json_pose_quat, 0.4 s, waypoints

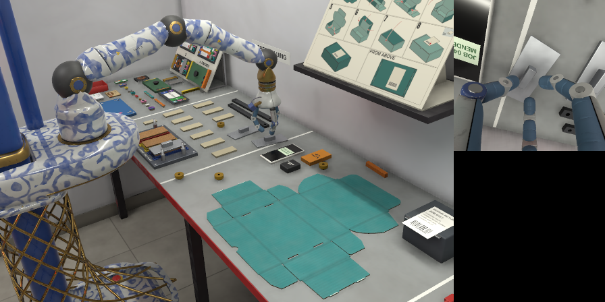R 674 -68 50, 0 -1 -100, 15 99 -1, 31, tips 0 -24 146, 20 12 146, -20 12 146. Base. Camera -168 -1414 808, 39 79 -47, 87 -48 -7
{"arm": {"position": [0.674, -0.068, 0.050], "rotation": [0.002, -0.073, -0.997, 0.003], "gripper": 0.031, "thumb": [0.000, -0.024, 0.146], "index": [0.020, 0.012, 0.146], "middle": [-0.020, 0.012, 0.146]}, "base": [0.000, 0.000, 0.000]}

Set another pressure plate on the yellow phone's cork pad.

{"arm": {"position": [0.674, -0.068, 0.024], "rotation": [-0.004, -0.073, -0.997, 0.003], "thumb": [0.000, -0.025, 0.146], "index": [0.019, 0.012, 0.146]}}
